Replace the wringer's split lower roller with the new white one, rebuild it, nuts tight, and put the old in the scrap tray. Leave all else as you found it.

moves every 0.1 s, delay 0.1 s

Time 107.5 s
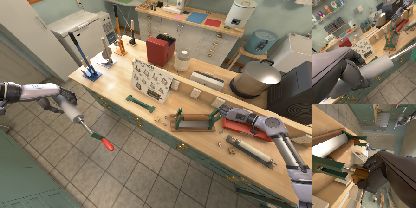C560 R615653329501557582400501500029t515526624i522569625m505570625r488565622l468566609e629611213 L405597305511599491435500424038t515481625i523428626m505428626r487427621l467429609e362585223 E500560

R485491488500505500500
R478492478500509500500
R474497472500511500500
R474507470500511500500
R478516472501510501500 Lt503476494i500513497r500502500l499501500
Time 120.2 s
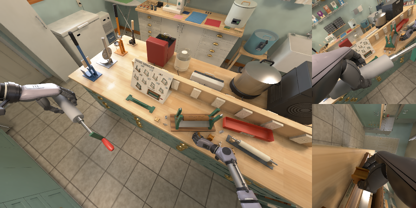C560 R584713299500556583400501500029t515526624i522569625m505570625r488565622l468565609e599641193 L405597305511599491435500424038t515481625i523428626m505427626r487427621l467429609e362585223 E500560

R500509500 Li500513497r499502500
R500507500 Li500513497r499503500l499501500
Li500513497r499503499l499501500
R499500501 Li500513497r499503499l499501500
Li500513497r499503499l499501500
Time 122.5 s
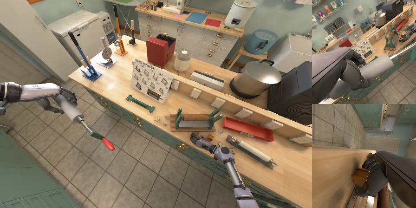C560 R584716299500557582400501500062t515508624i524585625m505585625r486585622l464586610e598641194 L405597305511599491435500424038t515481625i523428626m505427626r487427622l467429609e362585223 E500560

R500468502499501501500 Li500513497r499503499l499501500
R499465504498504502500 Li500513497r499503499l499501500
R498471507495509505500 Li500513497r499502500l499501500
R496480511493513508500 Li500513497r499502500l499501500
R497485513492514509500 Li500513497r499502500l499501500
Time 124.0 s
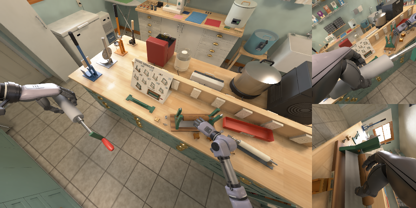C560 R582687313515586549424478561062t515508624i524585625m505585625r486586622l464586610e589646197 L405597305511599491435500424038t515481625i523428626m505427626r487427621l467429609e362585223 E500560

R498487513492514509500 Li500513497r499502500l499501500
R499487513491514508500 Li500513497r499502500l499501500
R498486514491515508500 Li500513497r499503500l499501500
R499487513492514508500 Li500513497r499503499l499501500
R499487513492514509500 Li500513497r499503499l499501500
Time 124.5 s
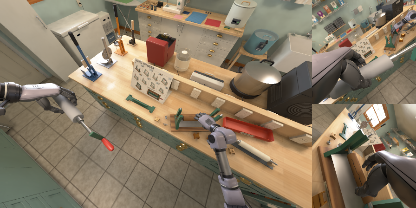C560 R581680320510595530449479583062t515508624i524585625m505585625r486586622l464586610e583648207 L405597305511599491435500424038t515481625i523428626m505427626r487427622l467429609e362585223 E500560

R499487513491515509500 Li500512497r499503499l499501500
R499487513491514508500 Li500512497r499502500l499501500
R498487513491514508500 Li500513497r499502500l499501500
R499487513491514509500 Li500513497r499502500l499501500
R499487513492514509500 Li500513497r499503499l499501500
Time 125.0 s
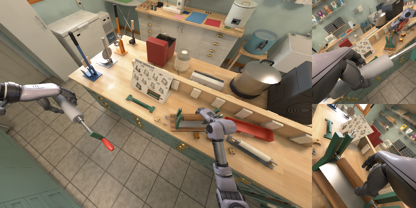C560 R580674325501599514473487595062t515508624i524585625m505585625r486586622l464586610e579648220 L405597305511599491435500424038t515481625i523428626m505427626r487427622l467429609e362585223 E500560

R500488513492514508500 Li500513497r499503499l499501500
R499488512492513507500 Li500513497r499503499l499501500
R499490510493511506500 Li500513497r499502500l499501500
R500493507495508505500 Li500513497r499502500l499501500
R500496505497505503500 Li500513497r499502500l499501500
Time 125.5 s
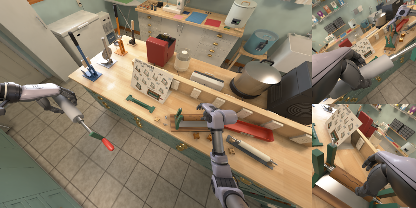C560 R580668331488599501497499600062t515508624i524585625m505585625r486586622l464586610e577646231 L405597305511599491435500424038t515481625i523428626m505427626r487427622l467429609e362585223 E500560

R500498502 Li500513497r499503500l499501500
Li500513497r499503500l499501500
R499499501500500500500 Li500513497r499503499l499501500
R499500501 Li500513497r499503499l499501500
R500504501 Li500513497r499503499l499501500
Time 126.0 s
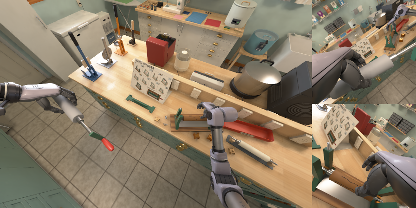C560 R579667332487599499500501600062t515508624i524585625m505585625r486586622l464586610e576646232 L405597305511599491435500424038t515481625i523428626m505427626r487427622l467429609e362585223 E500560

R500514500501500501500 Li500513497r499503500l499501500
R500525500 Li500513497r499502500l499501500
R500535500 Li500513497r499503500l499501500
R500536500 Li501513497r499503499l499501500
R500530500 Li501513497r499503499l499501500
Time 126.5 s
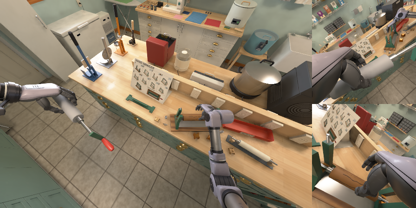C560 R580679332486599500500500600062t515508624i524585625m505585625r486586622l464586610e575647229 L405597305511599491435500424038t515481625i523428626m505427626r487427622l467429609e362585223 E500560

R500524500 Li501513497r499503499l499501500
R499518501 Li501513497r499503500l499501500
R499515500 Li501513497r499502500l499501500
R500514500 Li501513497r499503500l499501500
R500511500 Li501512497r499503499l499501500
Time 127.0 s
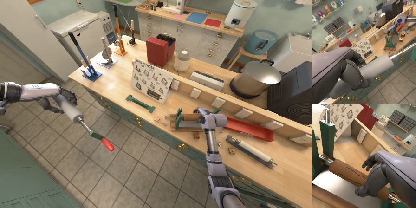C560 R579690332486599500500500600062t515508624i524585625m505585625r486586622l464586610e573648228 L405597305511599491435500424038t515481625i523428626m505427626r487427622l467429609e362585223 E500560

R500506501 Li501512497r499503499l499501500
Li501513497r499503499l499501500
Li501513497r499503500l499501500
Li500513497r499503500l499501500
Li501513497r499503500l499501500
Rt500503500i500499500m500499500r500499500 Li501513497r499503499l499501500
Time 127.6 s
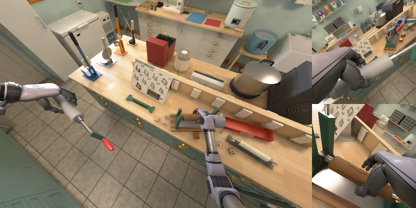C560 R580693332486599500500500600062t515509624i524585625m505585625r486585622l464586610e573648228 L405597305511599491435500424038t515481625i523428626m505427626r487427622l467429609e362585223 E500560

Rt500506500i500496500m500495500r500496500l501496500 Lt503475493i501513497r499503499l499501500
Rt500510500i499492500m500492500r501492500l502493500 Li501513497r499503499l499501500
Rt500511500i499490500m500490500r501490500l502490500 Li501513497r499503499l499501500
Rt500511500i499489500m500489500r501489500l502490500 Lt502474493i500513497r499503500l499501500
Rt500499500i500499500m500499500r500494499l501495500 Li500513497r499503500l499501500
Rt501506499i500499499m500501499 Li500513497r499503500l499501500
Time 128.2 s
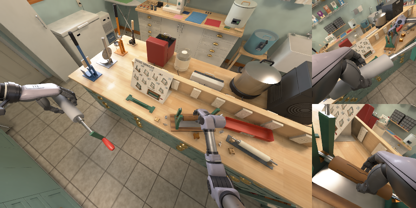C560 R580693332486599500500500600041t514518625i523574626m505574626r487574622l466573610e573648228 L405597305511599491435500424038t515480624i523428626m505427626r487427622l467429609e362585223 E500560

Rt502518496i500494498m500499498r500498499 Li500513497r499503499l499501500
Rt503527493i499488497m500495498r500496499 Li500513497r499504499l499501500
R499497501r500496499 Li500513497r499503499l499501500
R499493501t502527493i499486498m500492499l500498500 Li500513497r499503499l499501500
R500488502l501496500 Li501513497r499503499l499501500
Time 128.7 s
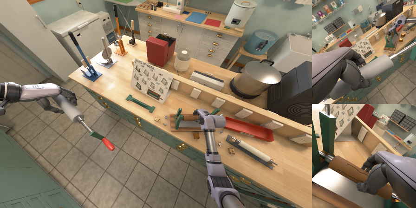C560 R579692331486599500500500600038t515521624i523574625m505575625r487574622l466573610e573648228 L405597305511599491435500424038t515480624i523428626m505427626r487427622l467429609e362585223 E500560

R501483502t502527492i499485497m500491498 Li501513497r499503500l499501500
R500476502t503528492i499484496m500490498 Li501513497r499502500l499501500
R500468501 Lt501475493i501513497r499502500l499501500
R500464501 Li501513497r499503499l499501500
R500464501 Li501513497r499503499l499501500
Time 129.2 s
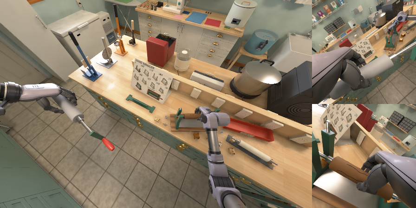C560 R580679331486599500500500600037t515521624i523573625m505573625r487573621l467571610e575647229 L405596305511599491435500424038t515480624i523428626m505427626r487427622l467429609e362585223 E500560

R500464501t502527493i499486497 Lt502474493i501513497r499503499l499501500
R500464502 Li501513497r499503500l499501500
R500464501 Li501513497r499503500l499502500
R500465501t502525493i499487497m500492498l500499500 Li501513497r499503500l499502500
R500465501 Li501513497r499504499l499501500
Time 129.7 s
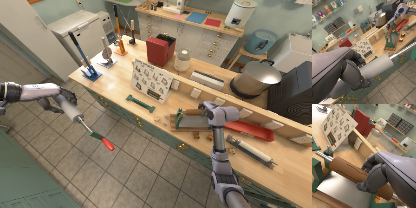C560 R580662331486599500500500600037t515521625i523573625m505573625r487573621l467570610e578645233 L405597305511599491435500424038t515480624i523428626m505427626r487427622l467429609e362585223 E500560

R500465501t502524494m500493498 Li501513497r499504499l499501500
R500469501i499488498l499499500 Li501513497r499504499l499501500
R500475501t501523494r500497500l499499500 Li501513497r499503499l499501500
R500484501l499499500 Li501513497r499503499l499501500
Rt501522494i499489497l499499500 Li501513497r499503499l499502500
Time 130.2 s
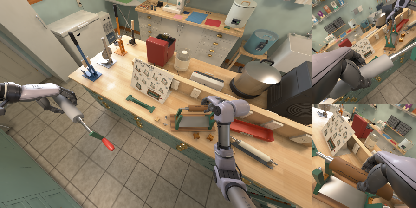C560 R580648332486599500500500600037t515521625i523573626m505573625r487573622l467570610e580642238 L405597305511599491435500424038t515480624i523428626m505427626r487427621l467429609e362585223 E500560

Li501513497r499503500l499502500
R500498501r500496499l499499500 Li501513497r499503500l499502500
Rl499499500 Li501513497r499503500l499501500
Rt502524494i499488498l499499500 Li501513497r499503499l499501500
Ri499488497l499499500 Li501513497r499504499l499501500
R500498502l499499500 Li501513497r499503499l499502500
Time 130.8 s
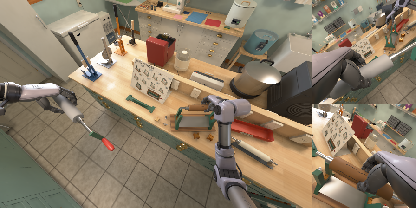C560 R580648332486599500500500600037t515521625i523573625m505573625r487573622l467570610e580642239 L405597305511599491435500424038t515480624i523428626m505427626r487427622l467429609e362585223 E500560

Rl499499500 Li501513497r499503499l499502500
Rl499499500 Li501513497r499503499l499502500
Rl499499500 Li501513497r499503500l499501500
Rl499499500 Li501513497r499502500l499501500
Rl499499500 Li501513497r499503500l499501500 B501498499
Rl499499500 Li501513497r499503499l499502500 B506491493
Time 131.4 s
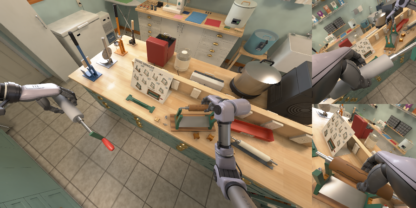C560 R580648332486599500500500600037t515520625i523572625m505573625r487573622l467570610e581642239 L405596306511599491435500424038t515480624i523428626m505427626r487427622l467429609e362585223 E500560

Rl499499500 Li501513497r499503499l499502500 B513481485
Rl499499500 Li501513497r499503499l499502500 B521469476
Rl499499500 Li501513497r499503500l499502500 B527459469
Rl498499500 Li501513497r499503500l499502500 B531452463
Rm500492497l498499500 Li501513497r499503500l499502500 B533448460
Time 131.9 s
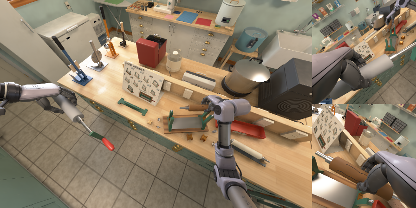C560 R591648332486599500503500600037t515520625i523572625m505573625r487573622l467570610e592642240 L415596311511599491433500426038t515480624i523427626m505427626r487427622l467430609e373585234 E500560

Rl498499500 Li501513497r499503499l499502500 B534446458
Rl498499500 Li501513497r499504499l499502500 B532449461
Rt502525493l498499500 Li501513497r499504499l499502500 B530453464
Rl498499500 Li501513497r499503499l499502500 B525461470
Rt502526493l498499500 Li501513497r499503499l499502500 B520470476
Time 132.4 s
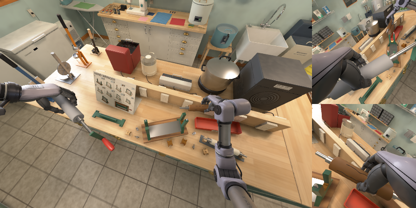C560 R587653328486599500502500600037t515520625i523572625m505573625r487573622l467570610e588647235 L412602305511599490434500425038t515480624i523428626m505427626r487427622l467430609e369591226 E500560

Rl498499500 Li501513497r499503499l499502500 B512482485
Rl498499500 Li501513497r499503500l499502500
Rl498499500 Li501513497r499502500l499502500
Rl498499500 Li501513497r499503500l499502500
Rl498499500 Li501513497r499503499l499502500
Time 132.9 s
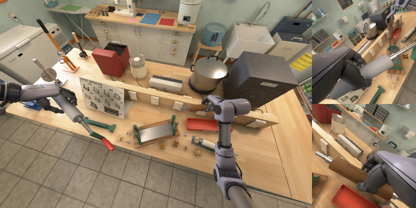C560 R582651331486599500499500600037t515520625i523572625m505573625r487573622l467570610e583645238 L407599303511599491436500423038t515480624i523427626m505427626r487427622l467430609e365588220 E500560

Rl498499500 Li501513497r499503499l499502500
Rl498499500 Li501513497r499503499l499502500
Rl498499500 Li501513497r499503500l499502500
Rl498499500 Li501513497r499503500l499502500
Rl498499500 Li501513497r499503500l499502500
Rl498499500 Li501513497r499503499l499502500
Rl498499500 Li501513497r499504499l499502500
R504503500l497499500 Li501513497r499503499l499502500
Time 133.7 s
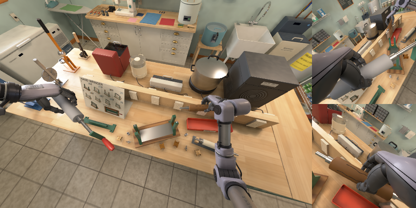C560 R583651331486599500499500600037t515520625i523572625m505573625r487573622l467570610e584645238 L408599303511599491436500423038t515480624i523427626m505427626r487427622l467430609e365588220 E500560

R510511498l497499500 Li501513497r499503499l499502500
R517521496501501500500l497499500 Li501513497r499503499l499502499
R523529495502501501500l497499500 Lt501475493i501513497r499503500l499502499
R528535494502501501500l497499500 Li501513497r499502500l499502500
R531538494502502501500l497499500 Li501513497r499502500l498501500
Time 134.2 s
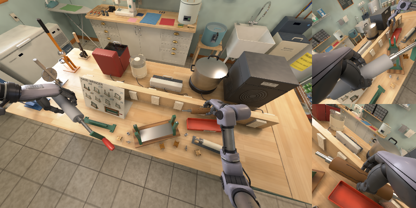C560 R592664329485599502500498600037t515520625i523572625m505573625r487573622l467570610e594645228 L408599303511599491436500423038t515480624i523427626m505427626r487427622l467430609e365588220 E500560

R532540493502502501500l497499500 Li501513497r499503499l498501500
R532540493502502501500l497499500 Li501513497r499503499l498502500
R533540493503501501500l497499500 Li501513497r499503499l498502500
R532540494503501501500l497499500 Li501513497r499503500l498501500
R531540494502502500500l497499500 Li501513497r499503500l498502500
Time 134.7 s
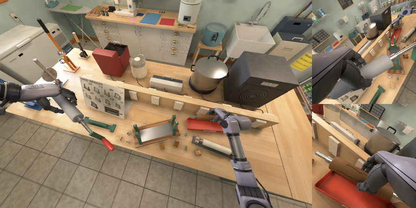C560 R609686325483598506503495600037t515520625i523572625m505573625r487573622l467571610e603642218 L408599303511599491436500423038t515480624i523428626m505427626r487427621l467429609e365588220 E500560

R528539495502502500500l497499500 Li501513497r499503500l498502500
R522538496l497499500 Li501513497r499503499l498502500
R512535498r500497500l497499500 Li501513497r499504499l498502500
R503532501l497499500 Li501513497r499503499l498502500
R500530501l497499500 Li501513497r499503499l498502500
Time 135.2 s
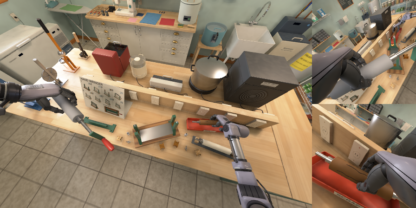C560 R618706323482598507505493600037t515520625i523572625m505573625r487573622l467571610e602643220 L408599303511599491436500423038t515480624i523428626m505427626r487427622l467429609e365588220 E500560

R500524501r500496499l497499500 Li501513497r499503499l498502500
R500516501l497499500 Li501513497r499503500l498502500
R500509501l497499500 Li501513497r499502500l498502500
R501506501 Li501513497r499503500l498502500
R500504501 Li501513497r499503499l498502500
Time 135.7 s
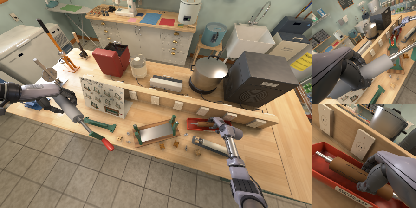C560 R618716323483598507505493600037t515520625i523572625m505573625r487573622l467571610e598644224 L408599303511599491436500423038t515480624i523428626m505427626r487427622l467429609e365588220 E500560

R500501501 Li501513497r499503499l498502500
Li501513497r499503499l498502500
Li501513497r499503500l498502500
Rt501525493l500499500 Li501513497r499503500l498502500
R500499501t500512498i500495499m500496499r500499500 Li501513497r499503500l498502500
Rt501500500i500501500m500500501r500501500l500501500 Li501513497r499503499l498502500
Rt500499500m500501500 Li501513497r499503499l498502500
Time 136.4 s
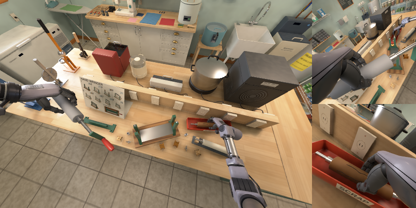C560 R618717323483598507505493600038t514520625i523572625m505573625r487573622l467570610e598644225 L408599303511599491436500423038t515480624i523428626m505427626r487427622l467429609e365588220 E500560

Ri500501500r500501500 Li501513497r499503499l498502500
R500500500500500501500t500499500i500501500m500502499r500501500l500502500 Li501513497r499503500l498502500
Rt500498500i500502500m500503500r500502500l500502500 Li501513497m500508498r499503500l498502500
R500501501500500500500t500495500i500505500m500507500r500505500l499505500 Li501513497r499503500l498502500
Rt500496499i500504500m500508500r500504500l499506500 Li501513497r499503499l498502500
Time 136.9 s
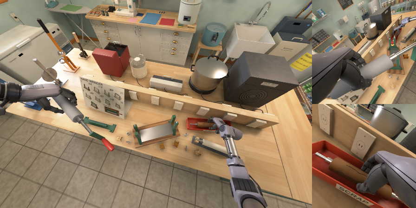C560 R618716323482598508505493600041t515518625i523574625m505574625r487575622l467573610e598644225 L408599303511599491436500423038t515480624i523428626m505427626r487427622l467429609e365588220 E500560

Rt500498500m500509501 Lt502475494i501513497r499504499l498502500
Rm500508501 Li501513497r499504499l498502500
Rm500509501 Li501513497r499503499l498502500
Rt500498500m500509501 Li501513498r499503499l498502500
R499500501m500509501 Li501513498m500507498r499503500l498501500
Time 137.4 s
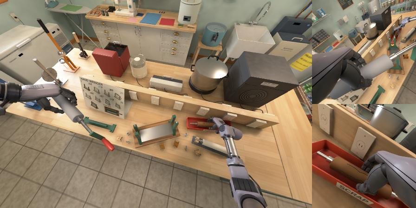C560 R618717323482598508505493600045t515517625i523578625m505577625r486578622l465578610e598644225 L408599303511599491436500423038t515481625i523428626m505427626r487427621l467430609e365588220 E500560

Rt500497500m500509501 Li501512497r499502500l498501500
Rt500496500m500509500 Lt502477494i501512497r499502500l498501500
Ri500499500r500499500 Lt502478495i501512497r499503499l498501500
R499495501t500491500i500503500m500513500r500503500l499503500 Li501511498r499503499l498501500
R499486501t500486500i501506500m500518500r499506500l499507500 Lt502477494i501512497r499503499l498501500
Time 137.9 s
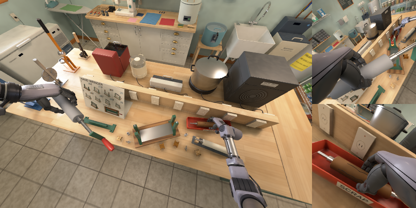C560 R618716323482598508505493600045t515518624i523578625m505578625r486578622l465578610e598644224 L408599303511599491436500423038t515481625i523428626m505427626r487427622l467429609e365588220 E500560

R500478501t500484499i501507500m500518499r499507500l499505500 Li500512497r499502500l498501500
R500474499t500493500m500501500l499504500 Li500512497r499502500l498501500
R500468500t500499500m500493500 Lt502476494i500512497r499502500l498501500
R499461500t500504500m500490501r500501500 Lt502475494i500513497r499503499l498502500
R500460493500502500500t500504500 Li500513497r499503499l498502500
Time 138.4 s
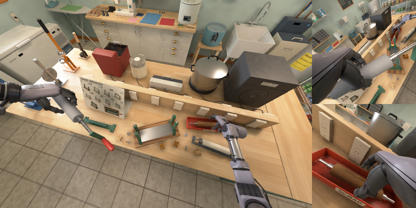C560 R618700323483598508505493600066t515506624i524585625m505588625r486585622l464585610e604642218 L408599303511599491436500423038t515481625i523428626m505427626r487427622l467429609e365588220 E500560

R500466482499504500500 Li500513497r499503499l498502500
R499482467498507500500 Li500513497r499502500l498502500
R498498455498509500500 Li500513497r499502500l498502500
R498510448497511500500 Li500513497r499502500l498502500
R498513446497511500500 Li500513497r499503499l498501500
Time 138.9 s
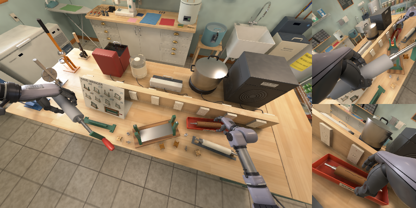C560 R618692307485599507517495599062t515508624i524585625m505586625r486585622l464585610e613636196 L408599303511599491436500423038t515481625i523428626m505427626r487427622l467430609e365588220 E500560

R499512449497511500500 Li500513497r499503499l498501500
R499511451497510500500 Li500513497r499503499l498501500
R499509460498509500500 Li500513497r499502500l498502500
R499507470499506500500 Li500513497r499502500l498502500
R499504484499503500500 Li500513497r499502500l498502500
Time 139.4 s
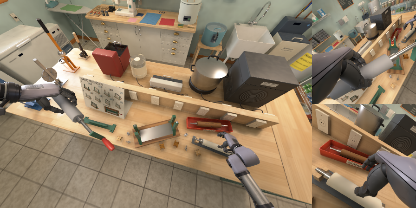C560 R618698282487599506535499594062t515508624i524585625m505586625r486585622l464585610e617628177 L408599303511599491436500423038t515481625i523428626m505427626r487427622l467430609e365588220 E500560

R500502493 Li500513497r499503500l498501500
Li500513497r499503499l498501500
Lt501476494i500513497r499503499l498501500
Li500513497r499503499l498502500
R500505500500501500500 Li500513497r499502500l498502500
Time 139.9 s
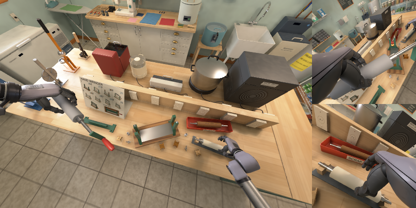C560 R618698280487599505536500593062t515508624i524585625m505586625r486585622l464585610e617627176 L408599303511599491436500423038t515481625i523428626m505427626r487427621l467429609e365588220 E500560

R502513498 Li501513497r499502500l498502500
R502520498500501500500 Li501513497r499502500l498502500
R501525499 Li501513497r499503499l498502500
R499523500 Li501513497r499503499l498502500
R499518500 Li501513497r499503499l498502500
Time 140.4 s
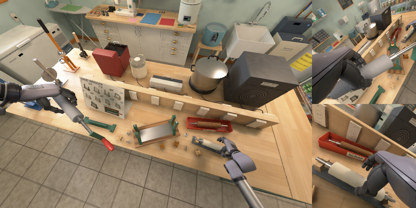C560 R618707279487599505537500593062t515508624i524585625m505586625r486585622l464585610e610634176 L408599303511599491436500423038t515481625i523428626m505427626r487427622l467430609e365588220 E500560

R500514501 Lt502475494i501513498r499502500l498502500
R500512501 Li501513498r499502500l498502500
R499509500 Li501513497r499502500l498502500
Lt502476494i501513497r499503500l498502500
Lt501477494i501512497r499503499l498501500
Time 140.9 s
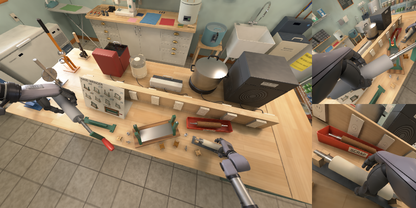C560 R618714279487599505537500593062t515508624i524585625m505586625r486585622l464585610e606638178 L408599303511599491436500423038t515481625i523428626m505427626r487427622l467430609e365588220 E500560

Lt501478495i501512497r499503499l498501500
Li501512497r499503499l498501500
Li501512498r499502500l498501500
Rt500503500i500497500m500498500r500498500l500499500 Lt502477494i501512497r499502500l498501500
Rt500506500i499494500m500494500r500495500l501496500 Lt502476494i501512497r499502500l498501500
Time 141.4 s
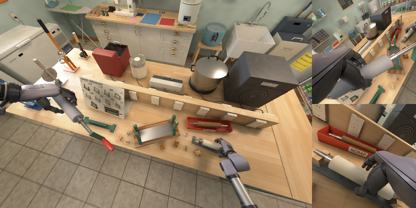C560 R618714279487599505537500593062t515508624i524585625m505586625r486585622l464585610e606638178 L408599303511599491436500423038t515481625i523428626m505427626r487427622l467429609e365588220 E500560

Rt500509500i499491500m500491500r501491500l502492500 Li501512497r499503500l498501500
Rt500511500i499490500m500489500r501489500l502490500 Li501512497r499503499l498501500
Rt500511500i499489500m500489500r501489500l502490500 Li500512497r499503499l497502500
Rt500509500i500495500m500495500r500495500l502492500 Li500512497r499503499l497502500
Rt500499500i500499500m500499500r500499500l501497500 Lt502475494i500512498r499502500l497502500
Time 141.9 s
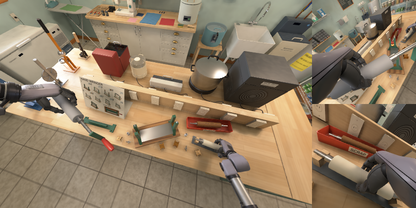C560 R618714279487599505537500593040t515518625i523573626m505573626r487573622l467572610e606638178 L408599303511599491436500423038t515481625i523428626m505427626r487427621l467429609e365588220 E500560

Rt501511498i500495499m500498499r500498499l501497500 Li500512498r499502500l497502500
Rt502522495i499490498m500495498r500496499l500500499 Li500513498r499502500l497502500
Rt502529492i499486496m500492497 Lt502476494i500513497m500508498r499503499l497502500
R500499500l500498500 Lt502477494i500513497r499503499l497502500
R500495500t502529492i499484497m500490498l500498500 Lt502478495i501512497m500507498r499503499l497501500
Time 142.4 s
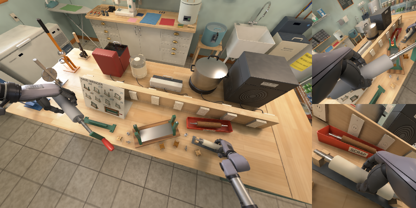C560 R618714279487599505537500593038t515520624i523573625m505573625r487573622l467572609e606637178 L408599303511599491436500423038t515481625i523428626m505427626r487427621l467429609e365588220 E500560

R500490501i499484497 Li501511497r498502500l498501500
R500481502 Li501511497r498502500l498501500
R500476502m500491497r500496499 Lt501479495i501511497r498502500l498501500
R500474501t503527492i499486496m500492497 Lt502478495i500512498r498503500l498501500
R500478501t502525494i499487497l500499500 Lt502476495i500513498r499503500l498501500
